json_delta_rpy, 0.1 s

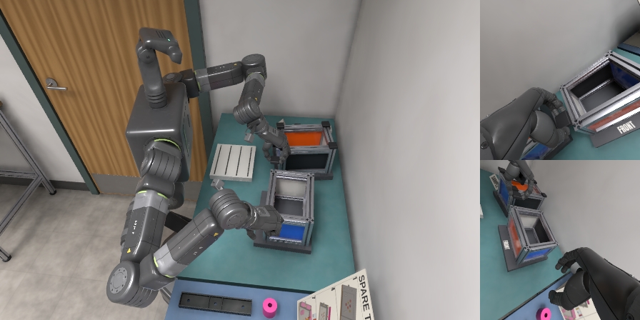R 300 -401 1132, 0 0 -100, 91 42 0, 43, tips 15 18 124, 24 75 126, 6 76 125, -10 40 66, -22 39 59. L 384 -70 1090, 0 1 -100, -98 18 0, 27, tips 15 -25 124, 24 -67 125, 6 -67 125, -10 -42 56, -22 -42 51. Base. Camera 231 -885 1904, 2 71 -70, 100 -6 -3

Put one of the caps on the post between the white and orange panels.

{"right": {"position": {"x": 0.0, "y": 0.5, "z": 0.2}}, "left": {"position": {"x": -0.6, "y": -0.6, "z": -8.8}, "rotation": {"roll": 0.1, "pitch": 0.0, "yaw": -0.5}, "grip": 0.13}}
